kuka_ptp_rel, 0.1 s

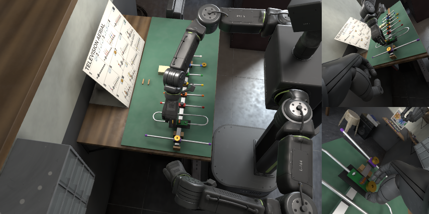R joints 93 3 -105 79 110 -41 -23, 474 164 72, 0 0 -100, 0 100 0, 28, tips 13 19 105, 20 59 105, 5 59 105, -9 33 56, -18 33 50. L joints 90 91 -80 96 121 -78 -55, 424 433 189, 0 0 -100, -50 86 0, 3, tips 15 -28 91, 15 -51 92, 5 -37 62, -9 -34 56, -18 -33 50. Torso joints 721. Base. Camera 419 700 1122, 10 -49 -87, -99 -16 -2

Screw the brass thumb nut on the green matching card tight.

R: PTP_REL {A1 -0.07, A2 -0.05, A3 0.04, A4 -0.15, A5 0.05, A6 -0.07, A7 -0.12}
R: GRIP(27.3)
L: PTP_REL {A1 -0.02, A2 -0.09, A3 -0.02, A4 -0.12, A5 0.00, A6 0.00, A7 -0.04}
